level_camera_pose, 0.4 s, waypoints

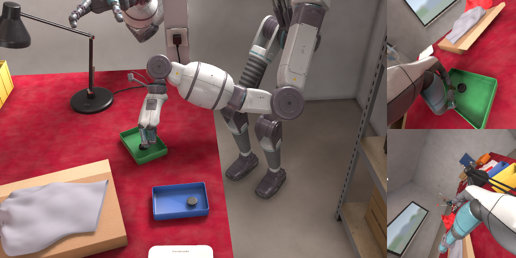R -313 567 1245, -1 10 -99, -100 1 1, 119, tips 21 -14 152, 30 130 154, 6 130 154. L -171 955 1106, 0 100 -6, 11 6 99, 6, tips 24 -38 133, 27 -73 135, 9 -55 81. Camera 984, -2 63 78, 100 3 0
R422642561499510401400501501119t500500500i500500500m500500500 L457739527500600494511506599006t500500500i500500500m500500500

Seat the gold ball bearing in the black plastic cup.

L451740525497596471511529595000t500493497i501506498m500500498
